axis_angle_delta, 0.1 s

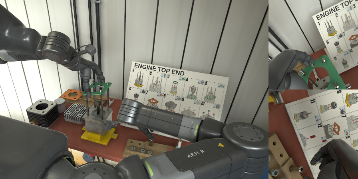R 470 -246 88, 13 -48 -87, 96 27 0, 15, tips 15 25 124, 16 68 125, 7 43 74, -10 40 66, -21 39 60. L 484 -6 234, 0 -26 -96, -100 -1 0, 91, tips 14 5 124, 24 -101 125, 6 -101 125, -10 -42 61, -22 -40 55. Base. Camera -107 -326 633, 82 23 -52, 30 -95 5

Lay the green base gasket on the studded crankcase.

right position: 0.0 0.0 0.0; gripper: 1.5; thumb: 0.0 0.0 0.0; index: 0.0 0.0 0.0; ring: 0.0 0.0 0.0; little: 0.0 0.0 0.0
left position: 0.0 0.2 -0.5; rotation: -1.00 -0.01 0.00 9.0; gripper: 7.6; thumb: 0.0 -0.6 0.1; index: 0.0 0.3 0.1; middle: 0.0 0.3 0.0; ring: 0.0 0.0 0.0; little: 0.0 0.0 0.0
base: 0.0 0.0 0.0
